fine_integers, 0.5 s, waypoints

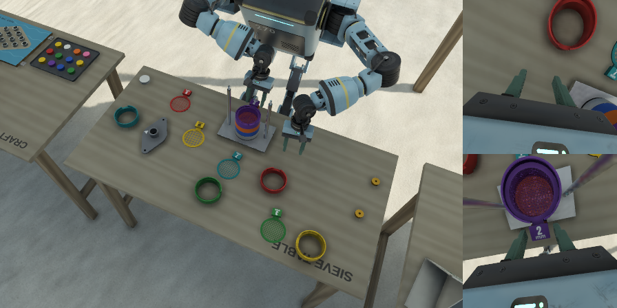R 463 49 130, 26 0 -97, 0 -100 0, 53. L 586 266 78, 25 4 -97, 17 -99 0, 53. Base. Camera 1358 346 1241, -48 -21 -85, -42 91 1
46303,4889,13000,-31136,-47,-4139,5287,58578,26556,7801,-30824,-2640,-4023,5289,0,0,0

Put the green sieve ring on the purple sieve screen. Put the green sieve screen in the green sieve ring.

46701,4811,15260,-31156,225,-4138,5287,58576,26561,7807,-30824,-2642,-4025,5289,-1,0,0
